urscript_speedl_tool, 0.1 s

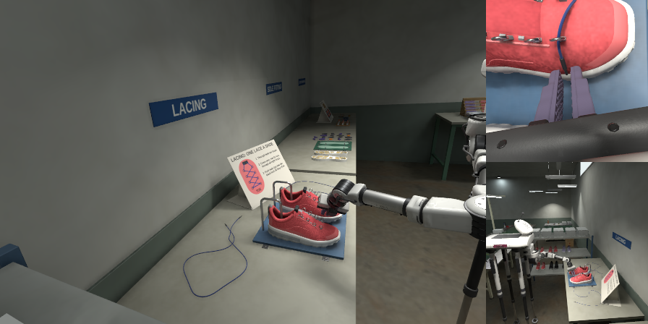R 307 566 929, -7 76 65, 94 26 -20, 11. Base. Camera 639, -3 32 95, 100 9 0

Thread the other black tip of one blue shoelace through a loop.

speedl(in_tool([0.052, -0.003, -0.070, -0.37, -0.22, 0.50]), a=5)
rq_move(219)
set_base([0.000, 0.000, 0.00])
